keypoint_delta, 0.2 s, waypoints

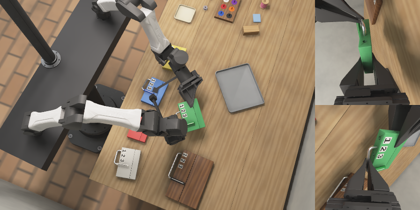R 40 1276 370, 48 86 16, 82 -50 28, 5. L 91 1278 435, 52 20 -83, -5 98 20, 20. Camera 1372, -3 95 32, 100 3 0

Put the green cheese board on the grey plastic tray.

R500499501504498501496503499 L500500501500489498499509503
